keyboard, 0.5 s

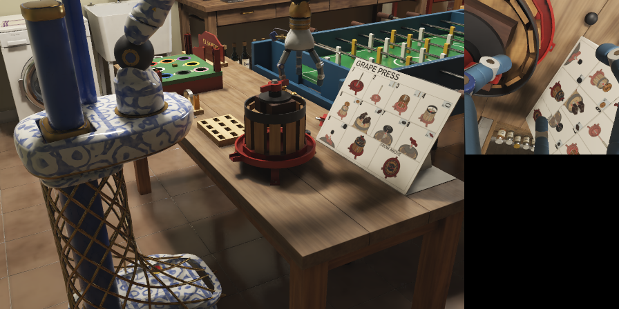R 182 454 1414, -1 100 0, 92 1 39, 109, tips 0 -45 149, 61 35 147, -61 35 147. Base. Camera 707, -2 45 89, 100 4 0

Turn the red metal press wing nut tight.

> a4 f2 s63 z30 thumb 0 -59 -11
